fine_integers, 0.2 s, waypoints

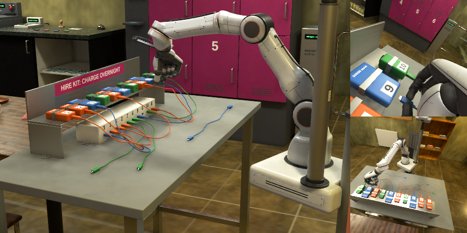R 784 69 944, 16 5 -99, 43 -90 2, 0, tips 25 52 155, 27 80 157, 9 65 88, -15 62 79, -32 60 71. Base. Camera -797 1453 1401, 70 -66 -28, -68 -73 0
78358,6859,94352,-30387,-6880,-2588,0,2549,5158,15455,2665,8007,15674,896,6486,8763,-1452,6192,7867,-3163,5961,7126,0,0,0

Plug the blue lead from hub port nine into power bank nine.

78723,7049,94349,-30354,-6865,-2510,9,2790,6331,14899,2835,6864,15028,898,6455,8728,-1472,6216,7859,-3114,5970,7089,2,2,0
